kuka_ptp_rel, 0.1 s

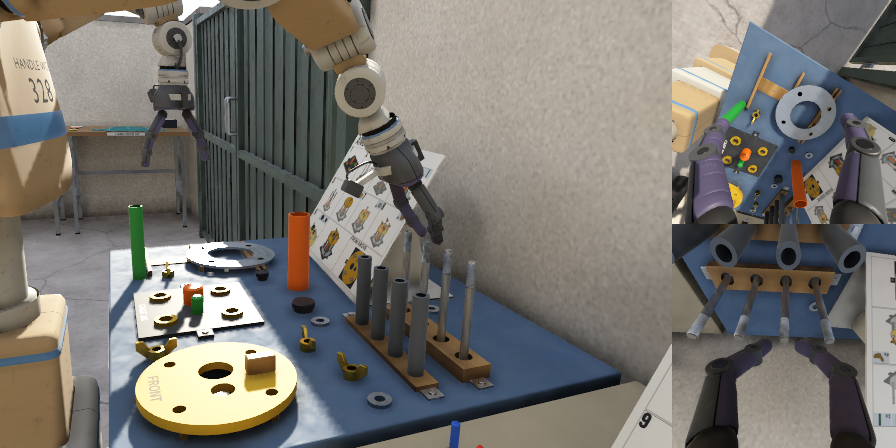R joints 106 14 -124 71 -50 -3 60, 607 -208 169, 50 0 -87, 0 100 0, 26, tips 0 -22 147, 0 20 147. L joints 132 46 -122 131 -71 20 21, 306 300 221, 0 0 -100, 86 50 0, 126, tips 0 75 146, 0 -74 147. Torso joints 547. Base. Camera 182 -869 367, 38 89 -24, 92 -38 3

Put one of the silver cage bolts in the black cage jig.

R: PTP_REL {A1 -2.21, A2 -0.11, A3 0.10, A4 -0.99, A5 1.12, A6 -1.27, A7 -0.77}
R: GRIP(26.0)
L: PTP_REL {A1 -0.07, A2 0.02, A3 -0.03, A4 0.04, A5 0.04, A6 -0.10, A7 0.02}
